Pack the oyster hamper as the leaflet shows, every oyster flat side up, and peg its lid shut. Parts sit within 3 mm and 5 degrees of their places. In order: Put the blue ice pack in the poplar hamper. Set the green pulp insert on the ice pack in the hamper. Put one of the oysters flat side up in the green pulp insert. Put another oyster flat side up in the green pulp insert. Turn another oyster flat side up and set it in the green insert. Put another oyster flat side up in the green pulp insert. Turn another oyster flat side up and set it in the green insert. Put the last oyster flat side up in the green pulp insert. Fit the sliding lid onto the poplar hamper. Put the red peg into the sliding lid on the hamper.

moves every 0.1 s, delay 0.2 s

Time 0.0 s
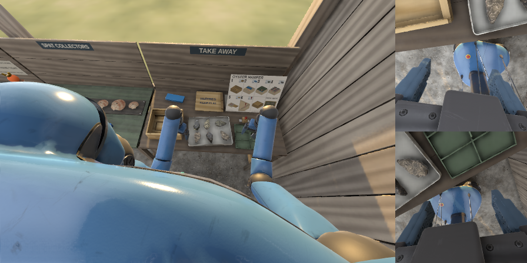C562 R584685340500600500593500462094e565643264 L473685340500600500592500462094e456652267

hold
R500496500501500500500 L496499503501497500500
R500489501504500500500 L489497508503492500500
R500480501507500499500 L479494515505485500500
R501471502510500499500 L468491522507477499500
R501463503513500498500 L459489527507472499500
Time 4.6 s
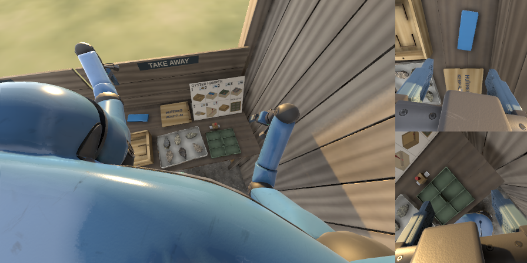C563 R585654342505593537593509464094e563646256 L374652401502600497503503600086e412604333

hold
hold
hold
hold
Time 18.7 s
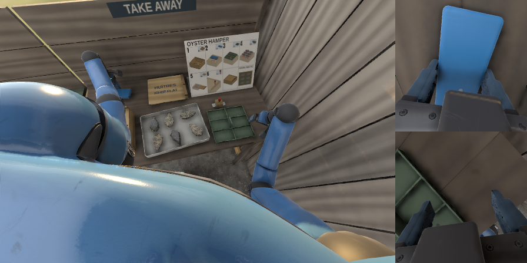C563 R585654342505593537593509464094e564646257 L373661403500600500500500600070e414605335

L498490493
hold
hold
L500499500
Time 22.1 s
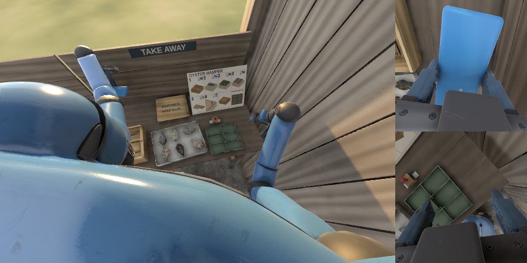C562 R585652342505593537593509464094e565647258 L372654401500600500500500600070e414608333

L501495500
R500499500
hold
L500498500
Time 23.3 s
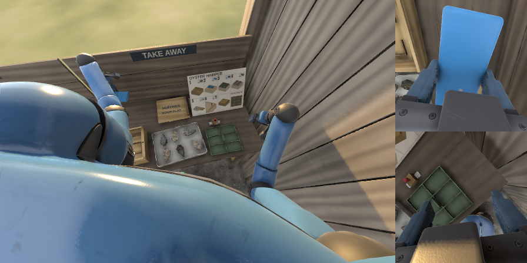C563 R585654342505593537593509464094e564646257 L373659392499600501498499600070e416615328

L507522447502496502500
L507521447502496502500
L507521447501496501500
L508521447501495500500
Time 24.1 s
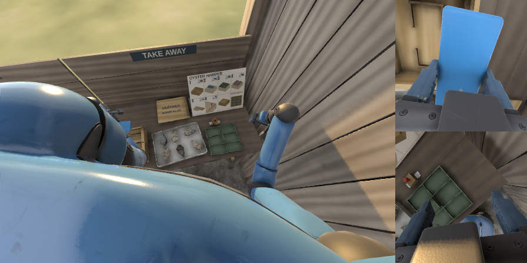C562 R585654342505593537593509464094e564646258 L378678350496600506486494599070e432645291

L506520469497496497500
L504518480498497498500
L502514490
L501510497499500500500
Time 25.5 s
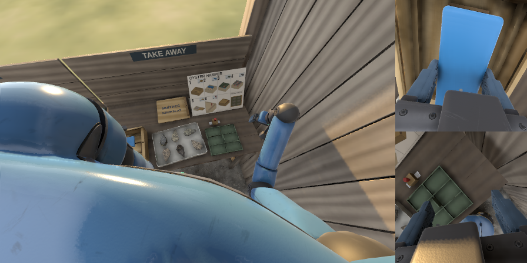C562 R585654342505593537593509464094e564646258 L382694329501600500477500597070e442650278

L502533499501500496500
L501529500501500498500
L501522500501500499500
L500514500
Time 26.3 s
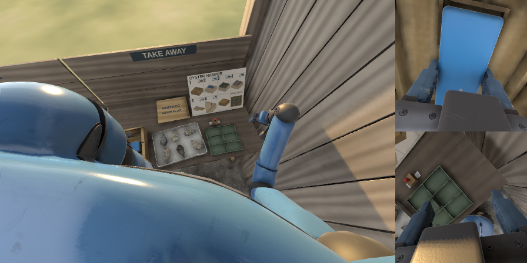C562 R585654342505593537593509464094e564646258 L382715329508600502477500597070e441650278

L501503500499500505500
L502503501499500504500
L502502500
L501500500500500501500
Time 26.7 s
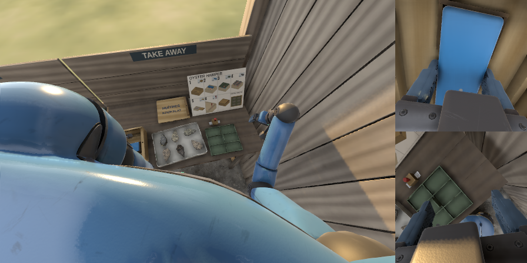C562 R585654342505593537593509464094e564646258 L381716328502600501477500597070e442650278

hold
hold
L500500500500500500513
hold
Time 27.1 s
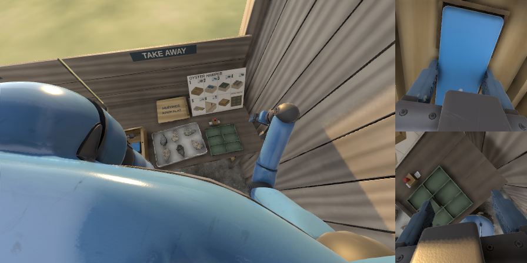C562 R585654342505593537593509464094e564646258 L382717328500600500477500597070e443650278

hold
hold
hold
hold
hold
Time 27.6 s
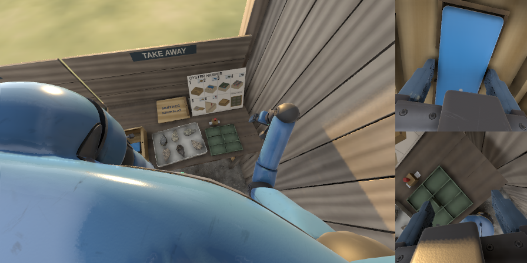C562 R585654342505593537593509464094e564646258 L382717329500600500477500597083e443650278

hold
L500492499
L500482499
L500473500
L500469500
L500470500
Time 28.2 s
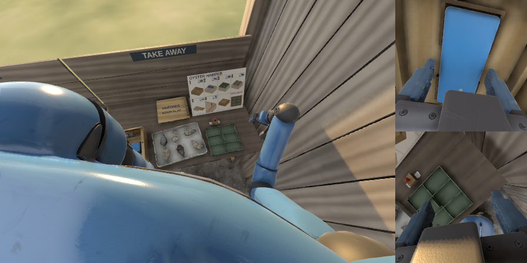C562 R585654342505593537593509464094e564646258 L382713328500600500477500597083e443651277

L501474500
L508479502500501500500
L518484504499504500500
L532490506498507499500
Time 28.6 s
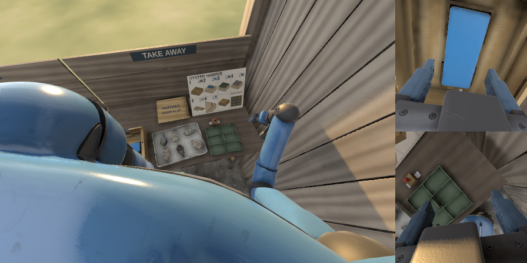C562 R585654342505593537593509464094e564646258 L382699329500600500477500597083e443651278

L545493508498510499500
L554496510498513499500
L558499510497516498492
L561501510497518497500
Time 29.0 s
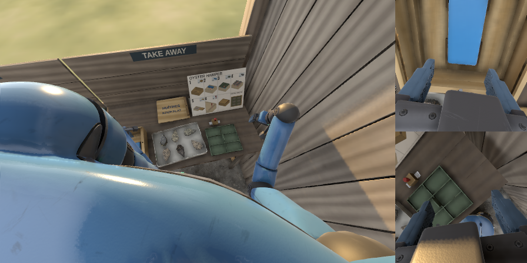C562 R585654342505593537593509464094e564646258 L398695332500600498489502599083e449651275

L561503510497518498500
L560505510497519498492
L560505510498520497500
L561505509499521497492
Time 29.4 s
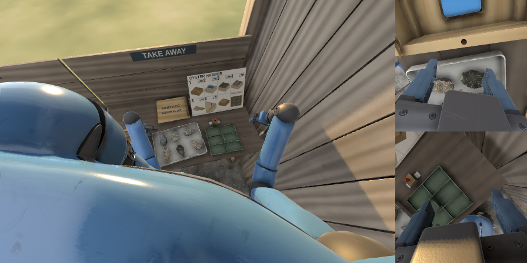C562 R585654342505593537593509464094e564646258 L424696336501600492516508598070e455652269

L560504509499521497500
L560504509498521497492
L561504509498521498500
L562503508499521498492
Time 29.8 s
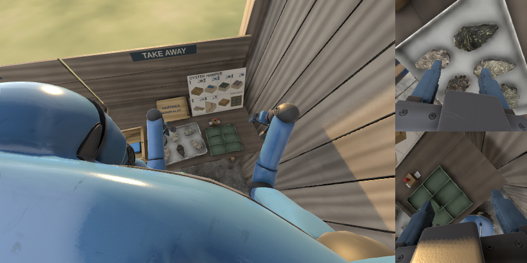C562 R585654342505593537593509464094e564646258 L451698340501599489546509588055e456652267

L562502508499521497500
L561502507499520497492
L561501507499519497500
L562500507500518497492
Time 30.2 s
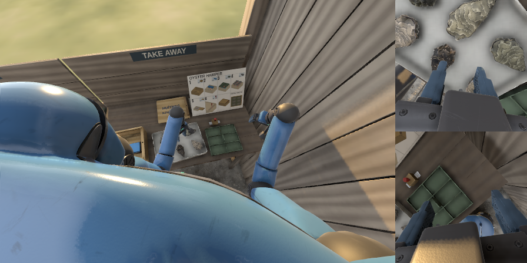C562 R585654342505593537593509464094e564646258 L477699343499599487572510569039e457652273

L562500507501517498500
L562500506503516498500
L562500506503515497500
L562500506504514497500
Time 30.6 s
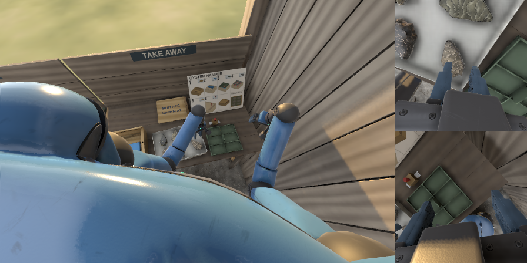C562 R585654342505593537593509464094e564646258 L504699345497599488588508548029e464650283

L562500506505513498500
L559501505505512498500
L554503505505510497500
L541508504504507498500
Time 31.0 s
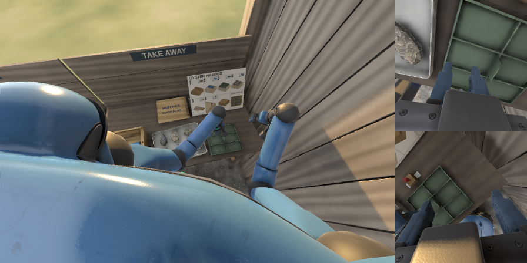C562 R585654342505593537593509464094e564646258 L531699347498600494596504529029e476646291

L528511503503505499500
L515512502
L505511501501501499500
L500507500
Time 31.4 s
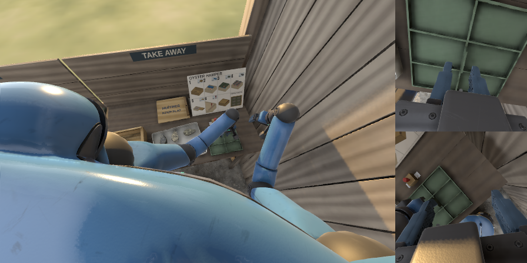C562 R585654342505593537593509464094e564646258 L547703348499600499598501519029e487642295

hold
L500500500
hold
L500501500
L500505500
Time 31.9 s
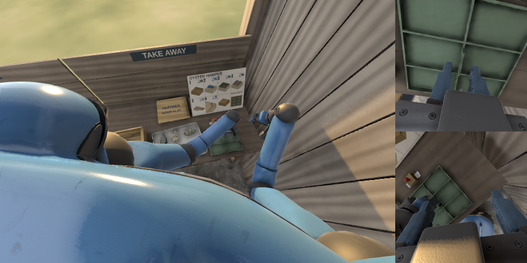C562 R585654342505593537593509464094e564646258 L547706348500600500598500519029e488641295

L500510500
L500516500
L500519500
L500516500
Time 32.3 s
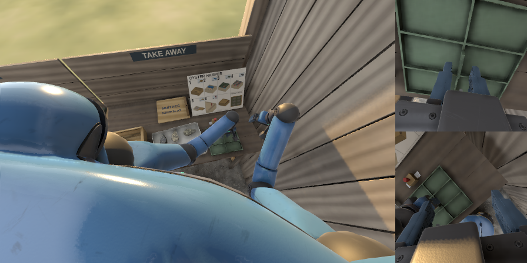C562 R585654342505593537593509464094e564646258 L547708348500600500598500519029e488641296

L500511500500500499500
L500505500
hold
hold
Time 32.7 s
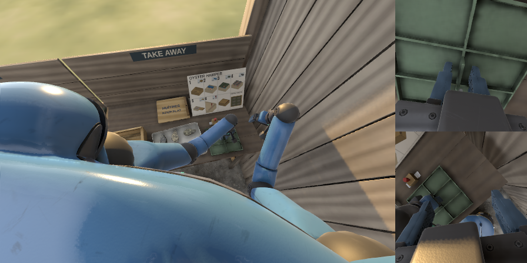C562 R585654342505593537593509464094e564646258 L547715348500600500598500519029e489641296

L500500500500500500496
hold
hold
hold
L500500499500500500496
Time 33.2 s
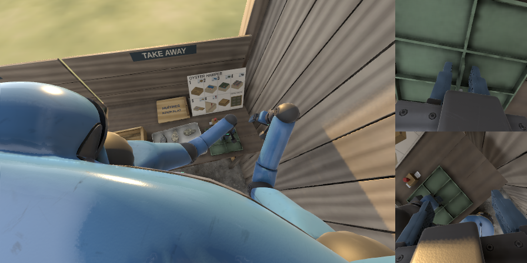C562 R585654342505593537593509464094e564646258 L547716349500600500598500519029e489641296

hold
L499499500500500500496
hold
L500500500500500500496
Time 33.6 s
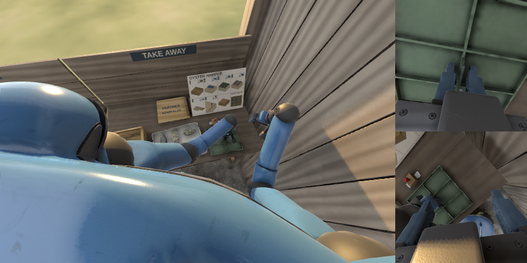C562 R585654342505593537593509464094e564646258 L547716348500600500598500519021e489641296

hold
L500500500500500500496
hold
L500499500500500500497
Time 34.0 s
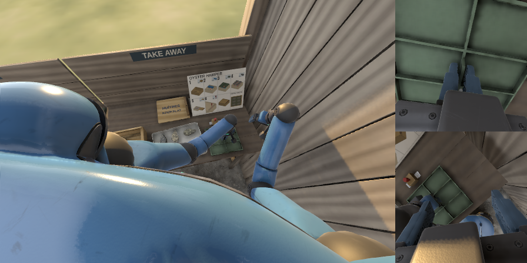C562 R585654342505593537593509464094e564646258 L547716348500600500598500519009e489641296

hold
L500499500500500500497
hold
hold
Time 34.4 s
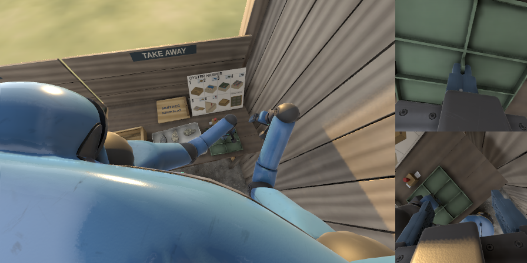C562 R585654342505593537593509464094e564646258 L547716348500600500598500519004e489641296

L500491500500500500506
L500483500
L497480499500498500500
L491478499500495500500
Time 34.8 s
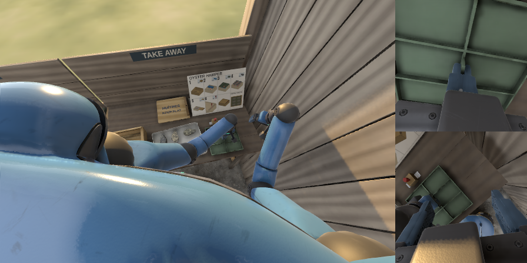C562 R585654342505593537593509464094e564646258 L547714349500600500598500519003e488641296

L479477498501490500500
L465478496502484499500
L452480495503480499500
L442483495503476499500
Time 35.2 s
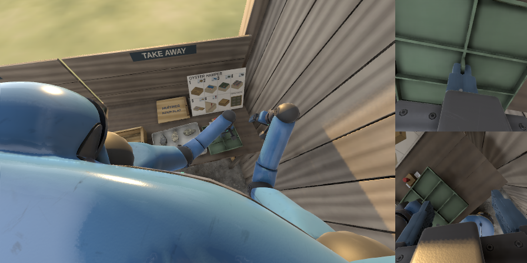C562 R585654342505593537593510464094e564646258 L541703348501600501595499530003e484643293

L438488495502472499500
L437491495499470499500
L437493495498468500500
L437494495497467500500
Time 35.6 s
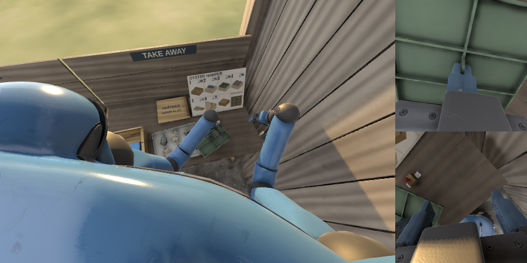C562 R585654342505593537593510464094e565646258 L516697346503600505577495563003e468650282

L436494494497465500500
L436494494497464501500
L436494494498463501500
L437494494498462501500
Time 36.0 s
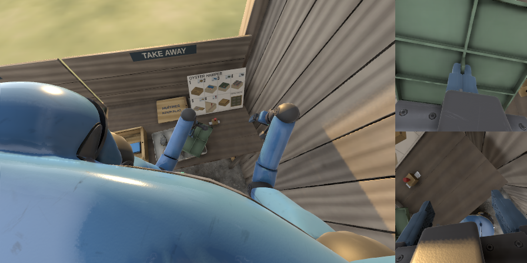C562 R585654342505593537593510464094e564646258 L488694344502600502536498593003e458652272

L437494494498461502500
L436493495499461502500
L436493495501460501500
L436494494502460501500
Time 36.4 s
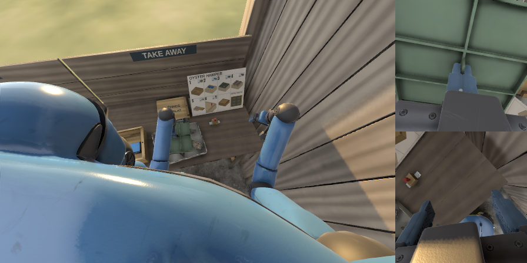C562 R585654342505593537593510464094e564646258 L461691342501600500480500598003e455652265

L436494492502460502500
L436493491502460502500
L436492491503461501500
L437492491503462500500
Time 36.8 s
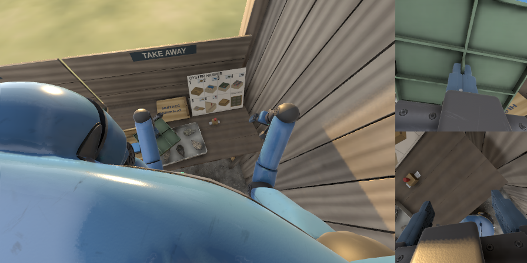C562 R585654342505593537593510464094e564646258 L433688339500600503428498569003e457652264

L437492490503463500500
L437492490503465500500
L439494490503468500500
L444497490502471499500
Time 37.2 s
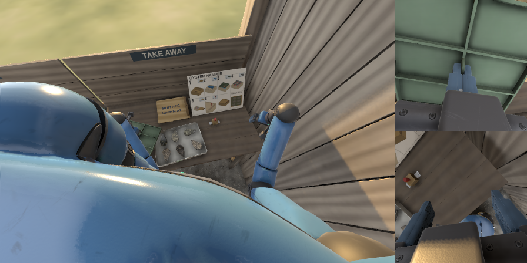C562 R585654342505593537593510464094e564646258 L406684334498600507402497519003e454652269

L456503492501478499500
L469508494501485499500
L484511497500492500500
L495511499500497500500
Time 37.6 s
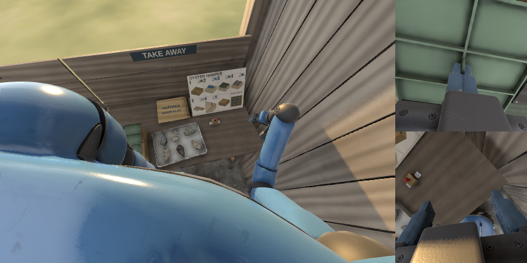C562 R585654342505593537593509464094e565646258 L385684331498600509402499481003e445651276

L499507500
hold
hold
hold
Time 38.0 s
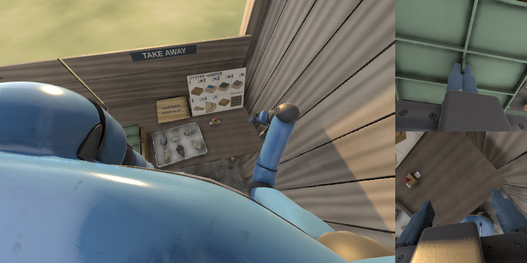C562 R585654342505593537593509464094e564646258 L382688330497600509403500477003e444651277

L499505498
L499510497500500499500
L499511497
L499509498500501500500
L498506495
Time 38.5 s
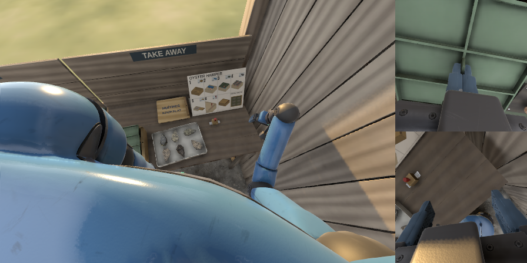C562 R585654342505593537593509464094e564646258 L382690330498600509403500476003e444651276

L496504492499500500500
L496507494497500500500
L498512498496500499500
L499517500495500499500
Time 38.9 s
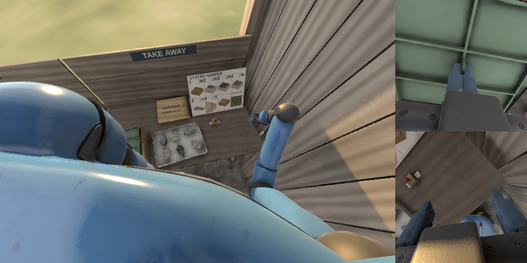C562 R585654342505593537593509464094e564646258 L381694328498600508403500477004e444651275

L500521501496500499500
L500521501497500499500
L500519501
L500514501
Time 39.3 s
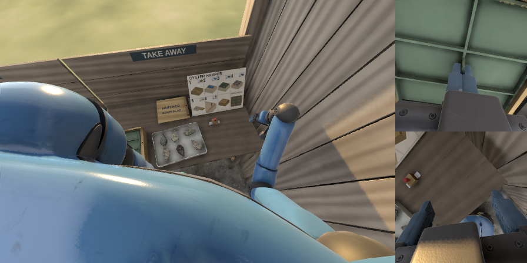C562 R585654342505593537593510464094e564646258 L380699327499600502403500477004e443651277

L501511500
L501506500
hold
hold
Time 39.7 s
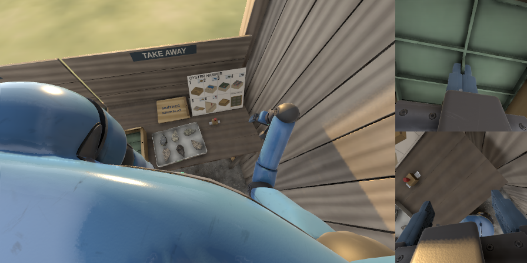C562 R585654342505593537593509464094e564646258 L380708328500600500403500477004e443650277

L500500500500500500516
hold
hold
hold
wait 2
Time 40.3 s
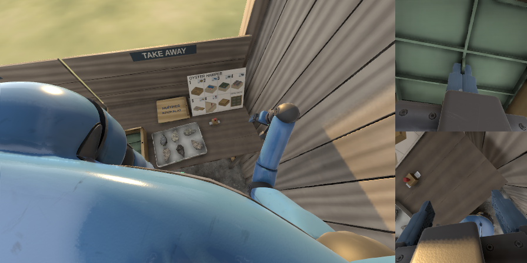C562 R585654342505593537593509464094e564646258 L381708328500600500403500477003e443651277

hold
hold
L500491500
L500482500
L500479500
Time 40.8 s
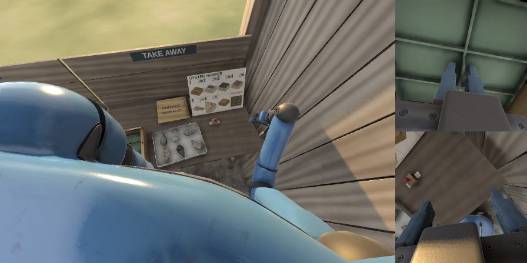C562 R585654342505593537593509464094e564646258 L381708328500600500403500477020e443651277

L502479500500503500500
L510482503500512500500
L520486507500523500500
L529491511500535500500
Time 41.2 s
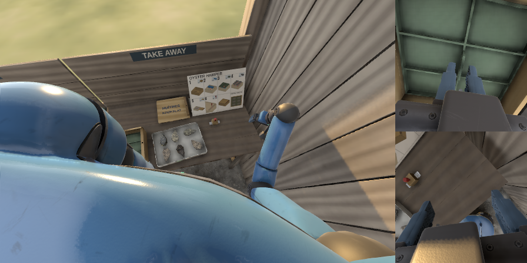C562 R585654342505593537593509464094e564646258 L381701328500600500403500478020e443650277

L536495512500543500500
L538498513500546500500
L538500513499546500532
L537500513499546500500
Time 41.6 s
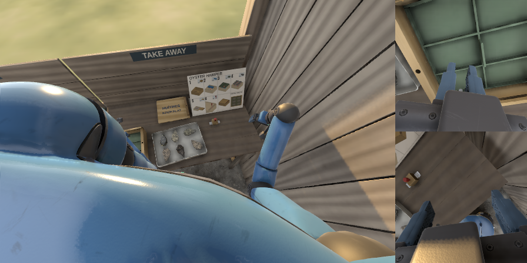C562 R585654342505593537593509464094e564646258 L393695332500600501404499527020e448651275

L537501512500546499500
L537501512500547499500
L537502512500547499500
L537502513500546499500
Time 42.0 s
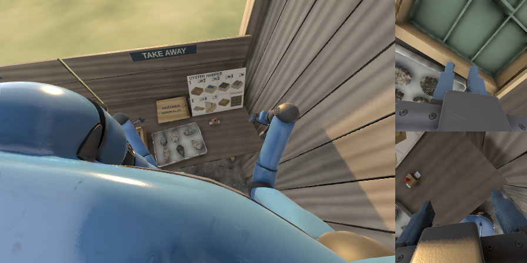C562 R585654342505593537593509464094e564646258 L407695337499600500438500578025e452652272

L537502512499546499500
L537502512499546499500
L537502512500546499500
L536502513500546498500
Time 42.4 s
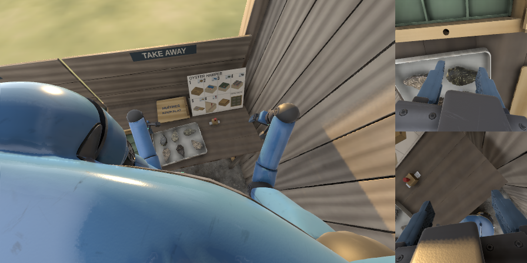C562 R585654342505593537593509464094e564646258 L426696343500600499513501599052e454652270

L537502512500546498500
L537502512501546499500
L537502512501546499500
L538502513500546499500
